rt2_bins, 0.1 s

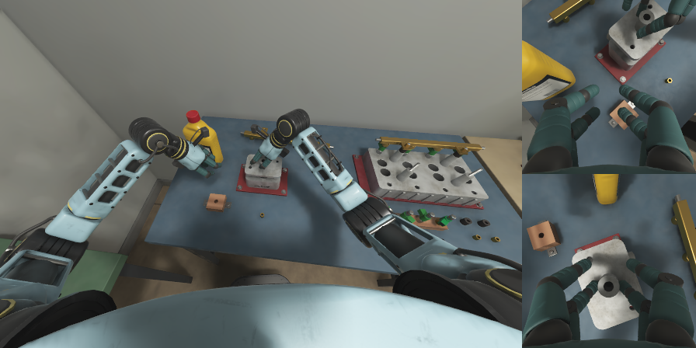R 535 -24 140, 21 38 -90, 87 -49 0, 46, tips 19 -31 131, 19 31 131, -19 20 134, -19 -21 134. L 490 145 176, 28 -38 -88, -81 -59 0, 26, tips 19 21 131, 19 -21 131, -19 -21 131, -19 21 131. Base. Head -3 56. Camera 126 -3 648, 56 -3 -83, -5 -100 0

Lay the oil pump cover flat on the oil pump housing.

0 128 129 124 128 128 128 151 128 128 128 128 128 128 128 128 128 128 128 128 128 128 128 128 128 128 196 128 128 128 128 128 128 128 128 128 128 128 128 128 128 128 128 128
